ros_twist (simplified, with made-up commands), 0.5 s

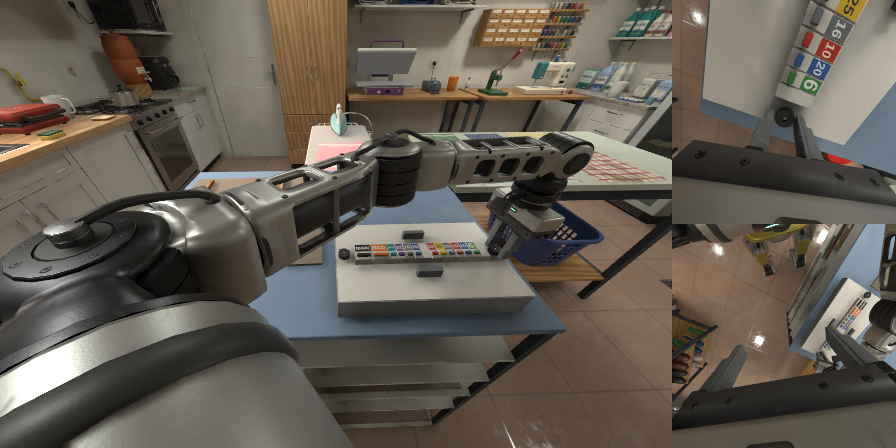R 279 -42 443, 0 0 -100, 0 100 0, 110. L 596 86 77, 0 0 -100, 52 85 0, 29. Base. Head 48 39. Camera 97 64 427, 52 58 -63, 74 -67 0

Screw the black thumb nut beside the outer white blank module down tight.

right_twist: {linear: {x: 0.000, y: 0.000, z: 0.000}, angular: {x: 0.00, y: 0.00, z: 0.00}}
right_gripper: {position: 0.110}
left_twist: {linear: {x: -0.001, y: 0.000, z: 0.001}, angular: {x: 0.00, y: 0.00, z: -0.39}}
left_gripper: {position: 0.021}
cmd_vel: {linear: {x: 0.000, y: 0.000}, angular: {z: 0.000}}
head: {pan: 0.00, tilt: 0.00}
